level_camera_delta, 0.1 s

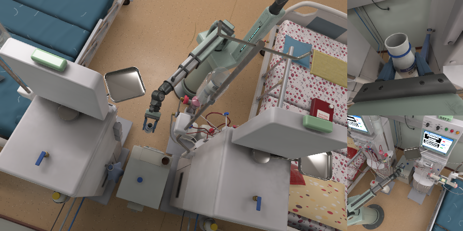R 108 1493 389, -21 42 -88, -97 0 24, 52. Camera 1889, 17 94 31, 98 -18 0

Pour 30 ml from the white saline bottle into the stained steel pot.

R504552477501498501497
